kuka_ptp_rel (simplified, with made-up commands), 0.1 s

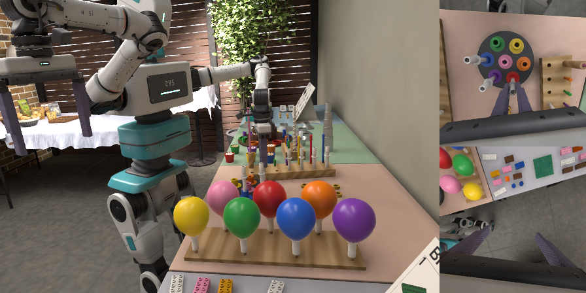R joints 123 -7 83 96 56 96 87, 311 -520 409, 0 0 -100, 0 -100 0, 128. L joints 100 42 -115 110 -88 71 -79, 422 184 130, -1 0 -100, -58 81 0, 18. Torso joints 387. Base. Camera 946 -825 550, -56 78 -29, 82 56 -8

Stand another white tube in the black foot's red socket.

L: GRIP(39.5)
